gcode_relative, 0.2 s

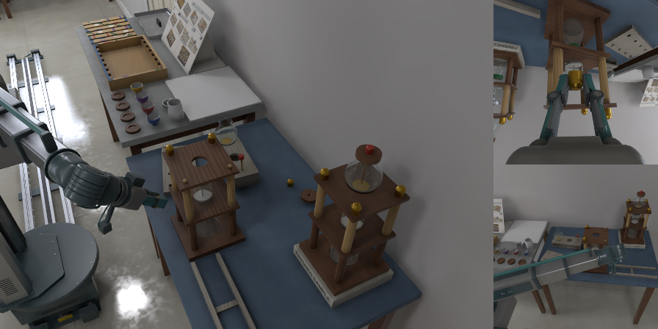R 423 -594 252, 63 26 -74, -37 93 0, 22. Camera 297 -1339 1011, 34 66 -67, 89 -46 -1

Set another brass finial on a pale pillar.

G91 G1 X19.3 Y-5.6 Z38.4 A0.8 B-1.6 C7.2 S12.7
